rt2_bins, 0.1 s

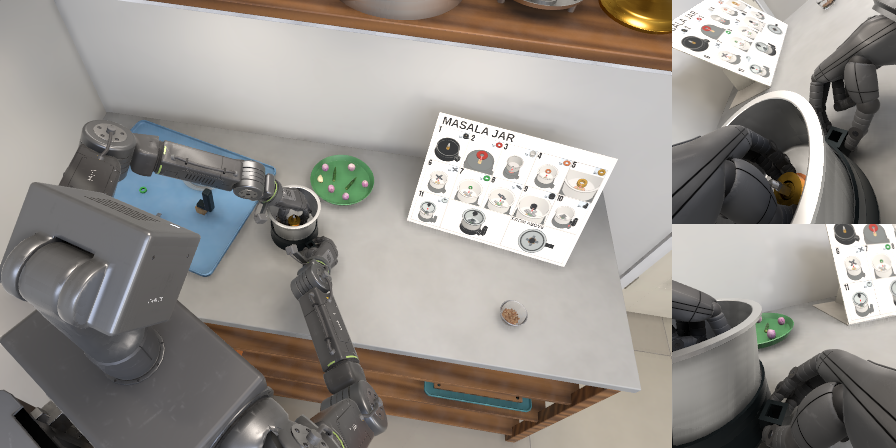R 524 130 24, 18 68 -71, 97 -25 0, 16, tips 12 23 104, 20 52 106, 5 52 105, -8 36 47, -18 35 43. L 540 205 53, -1 1 -100, -81 58 2, 25, tips 11 -21 104, 20 -58 105, 5 -58 105, -8 -33 49, -18 -33 44. Base. Camera 43 -269 1082, 45 31 -83, 62 -78 5

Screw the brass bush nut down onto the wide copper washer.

0 128 128 128 128 128 128 251 128 128 128 128 128 128 128 128 128 128 128 128 128 128 128 128 128 128 128 128 100 224 129 128 129 128 128 128 128 128 128 128 128 128 128 127 128 128 128 128
